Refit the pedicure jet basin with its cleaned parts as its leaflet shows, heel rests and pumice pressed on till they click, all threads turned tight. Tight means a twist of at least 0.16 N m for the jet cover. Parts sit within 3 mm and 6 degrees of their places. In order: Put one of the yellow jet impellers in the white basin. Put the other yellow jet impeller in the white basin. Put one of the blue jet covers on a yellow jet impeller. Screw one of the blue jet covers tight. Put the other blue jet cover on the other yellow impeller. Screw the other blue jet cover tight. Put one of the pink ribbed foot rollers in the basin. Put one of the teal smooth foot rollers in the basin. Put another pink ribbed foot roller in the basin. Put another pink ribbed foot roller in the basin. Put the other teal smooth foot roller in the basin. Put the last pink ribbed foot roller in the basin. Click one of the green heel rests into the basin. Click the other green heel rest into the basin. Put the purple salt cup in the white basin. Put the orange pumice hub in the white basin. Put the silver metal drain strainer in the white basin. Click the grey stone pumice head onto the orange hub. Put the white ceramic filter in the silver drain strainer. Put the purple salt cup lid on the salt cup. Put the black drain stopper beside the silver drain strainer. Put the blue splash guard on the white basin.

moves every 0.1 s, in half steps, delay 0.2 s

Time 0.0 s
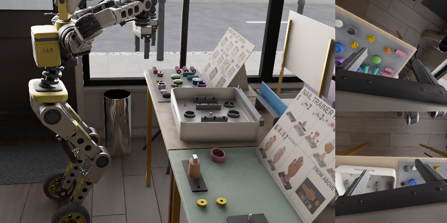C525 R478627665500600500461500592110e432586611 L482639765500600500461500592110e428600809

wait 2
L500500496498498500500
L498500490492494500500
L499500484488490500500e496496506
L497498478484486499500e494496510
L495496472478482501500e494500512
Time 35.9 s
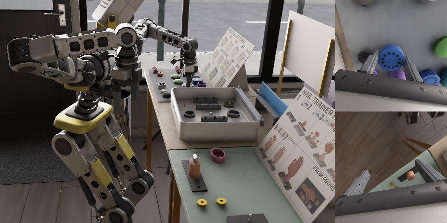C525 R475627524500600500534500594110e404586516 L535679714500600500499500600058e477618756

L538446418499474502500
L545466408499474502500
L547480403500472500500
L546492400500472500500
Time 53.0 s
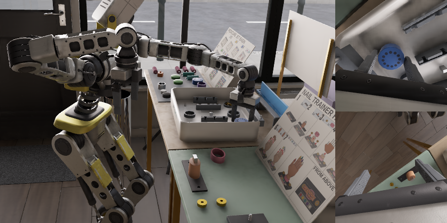C525 R475627524500600500534500594110e404586516 L585681611500600500421499562058e539626667

L500498500500610500496
L500498500500610500500
L500498500500610500500
L500498500500610500500e501494498
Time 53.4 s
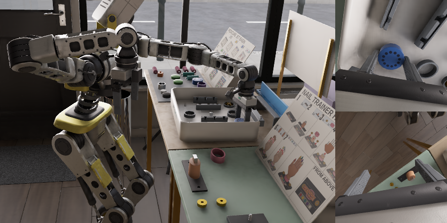C525 R475627524500600500534500594110e404586516 L585681611500600500488500599058e539625667

L500498500500604500500
L500498500500576500500
L500498500500536500510
L500498500500472500505
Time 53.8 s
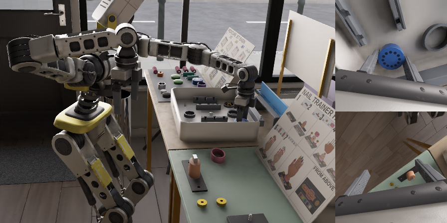C525 R475627524500600500534500594110e404586516 L585681611500600500562500579058e539625667

L500498500500416500500
L500502500500394500500e499498502
L500502500500390500500
L500500500500390500500
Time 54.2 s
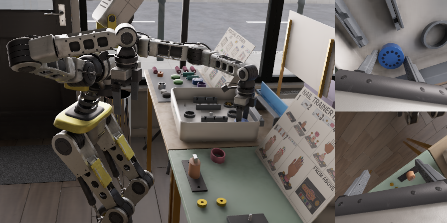C525 R475627524500600500534500594110e404586516 L585681611500600500534500594063e539625667

L500500500500390500500
L500500500500390500500e499498502
L500500500500398500500
L500500500500438500500
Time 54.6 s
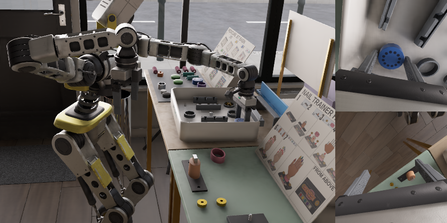C525 R475627524500600500534500594110e404586516 L585681611500600500453500588063e539625667

L500500500500478500500
L500500500
hold
hold
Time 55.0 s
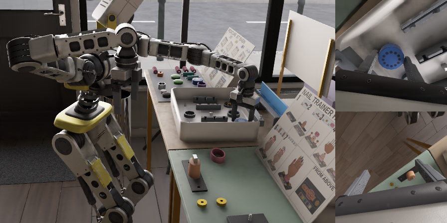C525 R475627524500600500534500594110e404586516 L585681611500600500423500563063e539625667

hold
L500502500
hold
L500502500
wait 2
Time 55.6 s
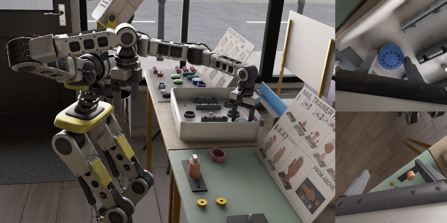C525 R475627524500600500534500594110e404586516 L585681611500600500423500564063e539625667

hold
L500500500500500500491
hold
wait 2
L500500500500520500495
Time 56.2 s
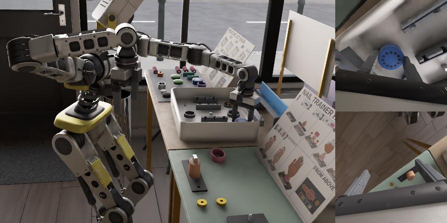C525 R475627524500600500534500594110e404586516 L584681611500600500423500564058e539625667

L500500500500556500500
L500500500500582500500
L500500500500588500500e500492504
L500500500500590500500
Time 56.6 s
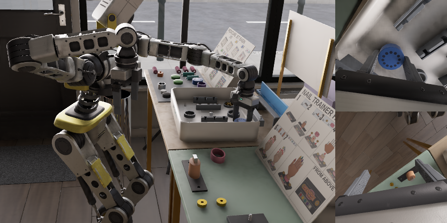C525 R475627524500600500534500594110e404586516 L584681611500600500451500587058e539626667

L500500500500590500500
L498500499500594500500
L500500500500594500500
L500500500500574500500
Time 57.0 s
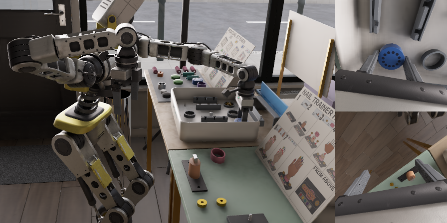C525 R475627524500600500534500594110e404586516 L585681611500600500514500599059e539625667

L503500499498538499506
L500500500500514500500
L498500499500506500504
hold
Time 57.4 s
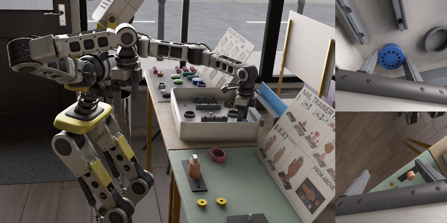C525 R475627524500600500534500594110e404586516 L585681611500600500545500589058e539625667

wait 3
L500500500500502500510
L500500500500502500507
hold
hold
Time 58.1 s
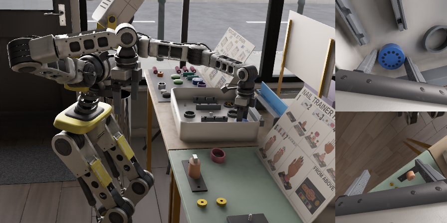C525 R475627524500600500534500594110e404586516 L585681611500600500546500589065e539625667

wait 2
L498474504500498500500
L498446508500494500500e505470509
L495426524500482500500e506460529
L489420543500472500500e508460554
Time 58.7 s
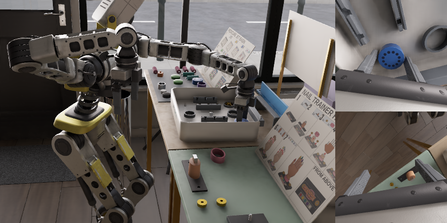C525 R475627524500600500534500594110e404586516 L584677611500600500545500589065e540622669

L484430568500468500500e506470578
L477450587501466503500e500480595
L474472598501466503500
L474484603500466500500
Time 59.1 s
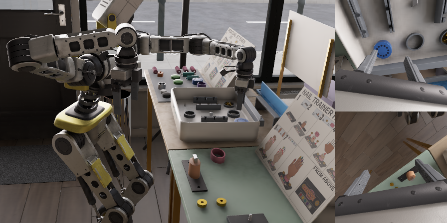C525 R474627524500600500534500594110e404587516 L582662623501600500525500597065e541616685

L475500605500468500500
L475510605499468502500
L473514605501466503500
L473514605501466503507e456506594
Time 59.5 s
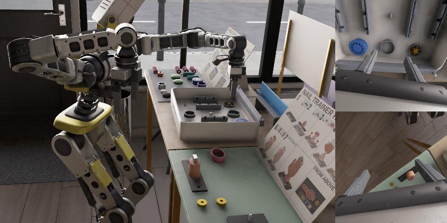C525 R475627524500600500534500594110e404587516 L576659645501600500500500600065e536617708

L473514605499468502500
L473514605500468500500
L473514605502466501500
L473512605501466503500
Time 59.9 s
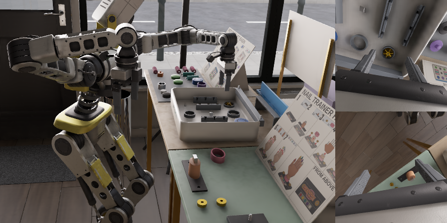C525 R475627524500600500534500594110e404586516 L570662669501600499475501597072e525618728

L473512605499468502500
L474512603500468500500
L474512603502468501500
L476512604502466501500
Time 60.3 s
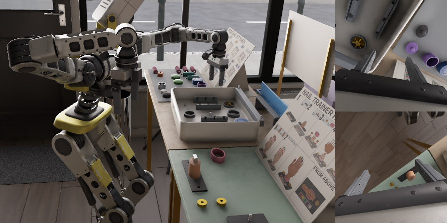C525 R475627524500600500534500594110e404586516 L564665692500600499451501587072e510620743

L473514605500466500500
L473514605500468500500
L474512603502468501500
L474514603502468501500
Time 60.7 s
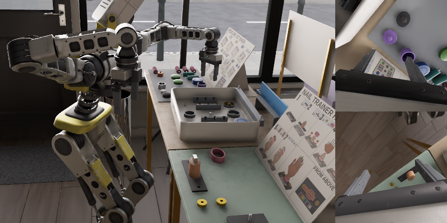C525 R475627524500600500534500594110e404586516 L558668715500600500430501572072e493620752

L475516601500468500500e443502518
L478520595500466500500e451504515
L482522577500466500500
L485522555500470500500
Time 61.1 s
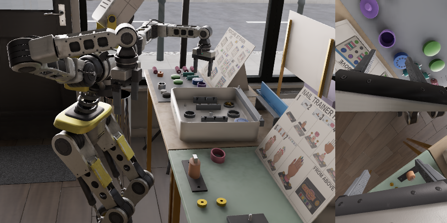C525 R475627524500600500534500594110e404586516 L552671737500600500415500552072e481620755

L491514529502482501500
hold
hold
hold
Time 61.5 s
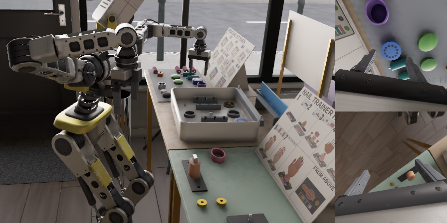C525 R475627524500600500534500594110e404586516 L549675747500600500407500536072e478620756

hold
L502536501
L502566501
L500558500
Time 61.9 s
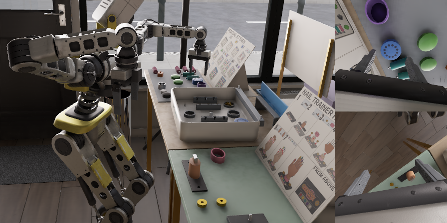C525 R474627524500600500534500594110e404586516 L549678747500600500407500536072e478619756

L500534500
L500514500
L500504500
hold
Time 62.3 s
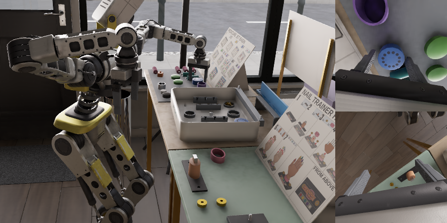C525 R475627524500600500534500594110e404586516 L550687747500600500407500537072e479619756

L499500502500500500478
hold
hold
hold
hold
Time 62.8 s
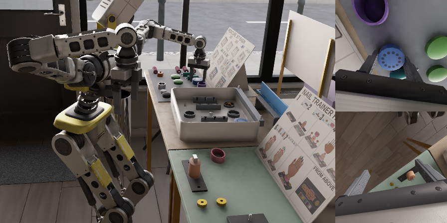C525 R475627524500600500534500594110e404586516 L549687748500600500407500537058e479619756

hold
L502476492500500500490
L506450483
L514436460
L523434436
L529444419500502500500
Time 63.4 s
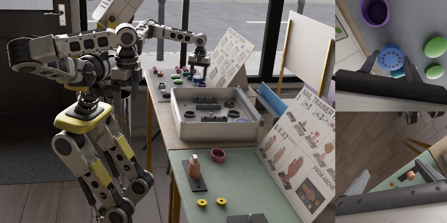C525 R475627524500600500534500594110e404586516 L550680745500600500407500536058e480619755

L531456409
L534466403500502500500
L538472401
L537478398
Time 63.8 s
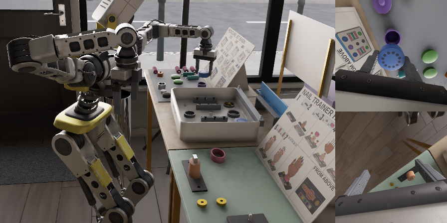C525 R475627524500600500534500594110e404586516 L557668726500600500407500537058e492620752

L536480400498502499500
Re500500500 L536482400e574492455
L536482400500502500500e573488448
L537484398500502500500e572492441
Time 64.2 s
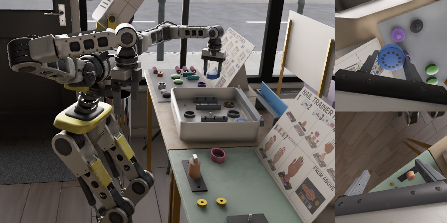C525 R475627524500600500534500594110e404586516 L565663704500600500408500539058e509620743

L537492398e568494435
L536506400500502500500e563498430
L534520403e554500430
L530544417498502499500
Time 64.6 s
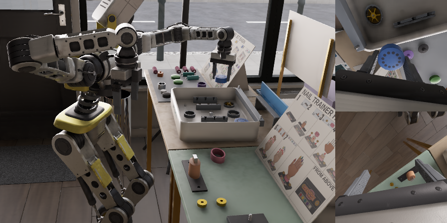C525 R475627524500600500534500594110e404586516 L573660682500600500408500540058e524618729

L525562432
L514568460
L506558483501502498500
L502534496
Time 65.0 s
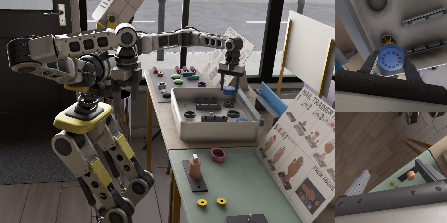C525 R475627524500600500534500594110e404586516 L579671665499600500409499541058e532622718

hold
hold
hold
hold
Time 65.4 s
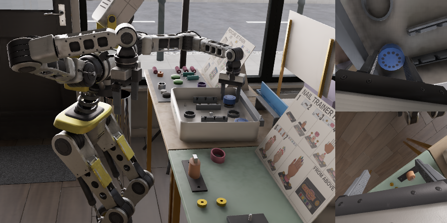C525 R475627524500600500534500594110e404586516 L580677664500600500409500541058e532623717

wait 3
L502504501
L502510501
L501516503
L501518503
L500512500
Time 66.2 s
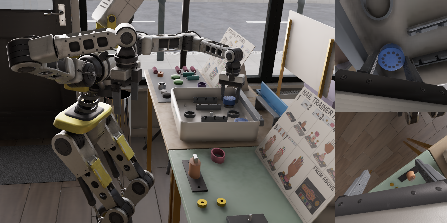C525 R474627524500600500534500594110e404586516 L580679664500600500409500541058e532624718

L501508498
hold
hold
L502502501497500501507
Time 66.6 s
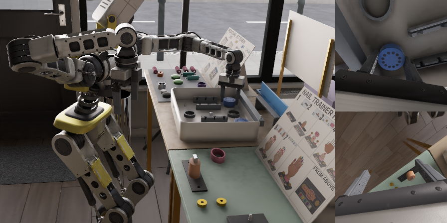C525 R475627524500600500534500594110e404586516 L580680664500600501409500541058e532625717

L502502501497508501500
L502504501500542500500
L502504501500580500500
L502502501500596500500e500498500
